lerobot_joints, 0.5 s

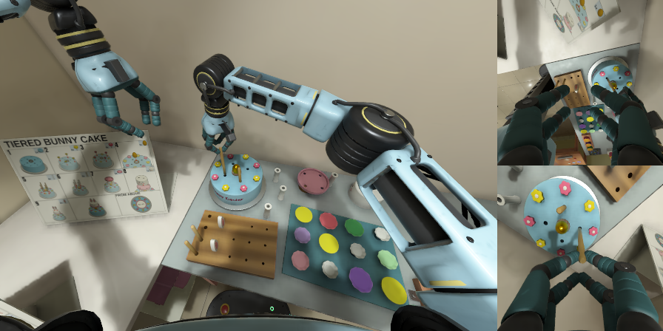R joints 96 -3 -84 61 -92 88 124, 530 90 224, 14 11 -98, -50 87 3, 3, tips 19 -7 130, 19 12 131, -19 3 131, -19 -6 130. L joints 145 47 -126 92 -46 96 10, 443 233 362, -8 -16 -98, 89 -46 0, 29, tips 19 23 131, 19 -22 131, -19 -22 131, -19 23 131. Torso joints 681. Base. Camera 132 1 579, 66 -1 -75, -1 -100 0
{"right_j1.pos": 95.9, "right_j2.pos": -2.7, "right_j3.pos": -84.2, "right_j4.pos": 61.1, "right_j5.pos": -91.9, "right_j6.pos": 88.4, "right_j7.pos": 124.2, "right_grip.pos": 3, "right_thumb_x.pos": 18.5, "right_thumb_y.pos": -6.7, "right_thumb_z.pos": 130.3, "right_index_x.pos": 18.6, "right_index_y.pos": 12.4, "right_index_z.pos": 130.9, "right_middle_x.pos": -18.6, "right_middle_y.pos": 3.1, "right_middle_z.pos": 130.6, "right_ring_x.pos": -18.6, "right_ring_y.pos": -6.3, "right_ring_z.pos": 130.0, "left_j1.pos": 144.5, "left_j2.pos": 47.2, "left_j3.pos": -125.5, "left_j4.pos": 91.9, "left_j5.pos": -45.5, "left_j6.pos": 95.9, "left_j7.pos": 9.7, "left_grip.pos": 26, "left_thumb_x.pos": 18.6, "left_thumb_y.pos": 22.6, "left_thumb_z.pos": 131.2, "left_index_x.pos": 18.6, "left_index_y.pos": -22.3, "left_index_z.pos": 131.0, "left_middle_x.pos": -18.6, "left_middle_y.pos": -22.3, "left_middle_z.pos": 131.0, "left_ring_x.pos": -18.6, "left_ring_y.pos": 22.7, "left_ring_z.pos": 130.9, "t1.pos": 681.1, "forward.pos": 0.0, "left.pos": 0.0, "turn_left.pos": 0.0}

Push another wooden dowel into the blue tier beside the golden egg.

{"right_j1.pos": 94.6, "right_j2.pos": -2.5, "right_j3.pos": -84.9, "right_j4.pos": 61.4, "right_j5.pos": -92.5, "right_j6.pos": 87.1, "right_j7.pos": 124.3, "right_grip.pos": 0, "right_thumb_x.pos": 18.5, "right_thumb_y.pos": 17.7, "right_thumb_z.pos": 115.0, "right_index_x.pos": 18.6, "right_index_y.pos": -25.6, "right_index_z.pos": 103.9, "right_middle_x.pos": -18.6, "right_middle_y.pos": -31.4, "right_middle_z.pos": 102.3, "right_ring_x.pos": -18.6, "right_ring_y.pos": 27.6, "right_ring_z.pos": 103.7, "left_j1.pos": 144.4, "left_j2.pos": 47.1, "left_j3.pos": -125.5, "left_j4.pos": 91.7, "left_j5.pos": -45.5, "left_j6.pos": 95.9, "left_j7.pos": 9.6, "left_grip.pos": 26, "left_thumb_x.pos": 18.6, "left_thumb_y.pos": 22.8, "left_thumb_z.pos": 131.3, "left_index_x.pos": 18.6, "left_index_y.pos": -22.7, "left_index_z.pos": 131.6, "left_middle_x.pos": -18.6, "left_middle_y.pos": -22.7, "left_middle_z.pos": 131.6, "left_ring_x.pos": -18.6, "left_ring_y.pos": 22.8, "left_ring_z.pos": 130.8, "t1.pos": 681.1, "forward.pos": -0.2, "left.pos": -0.2, "turn_left.pos": 0.0}
